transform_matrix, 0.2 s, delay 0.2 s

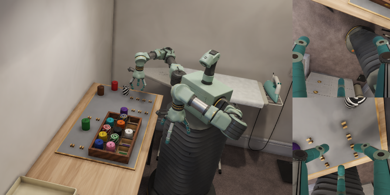R 146 -518 947, 0 0 -100, -98 19 0, 62, tips 0 -39 146, 34 20 147, -34 19 146. L 421 162 1127, 0 1 -100, 0 -100 -1, 142, tips 0 82 147, 71 -41 147, -71 -41 147. Base. Camera 1242 891 2014, -54 -64 -54, -80 59 10
right matrix: -0.188 -0.982 0.003 0.146 -0.982 0.188 -0.002 -0.518 0.002 -0.003 -1.000 0.947; gripper: 0.062; thumb: 0.000 -0.039 0.146; index: 0.034 0.020 0.147; middle: -0.034 0.019 0.146
left matrix: 1.000 0.001 0.002 0.421 0.001 -1.000 0.006 0.162 0.002 -0.006 -1.000 1.127; gripper: 0.142; thumb: 0.000 0.082 0.147; index: 0.071 -0.041 0.147; middle: -0.071 -0.041 0.147
base: 0.000 0.000 0.000

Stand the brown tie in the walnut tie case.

right matrix: -0.204 -0.979 0.001 0.158 -0.979 0.204 -0.003 -0.530 0.003 -0.002 -1.000 0.946; middle: -0.034 0.020 0.146
left matrix: 1.000 0.002 0.001 0.421 0.002 -1.000 0.005 0.163 0.001 -0.005 -1.000 1.127
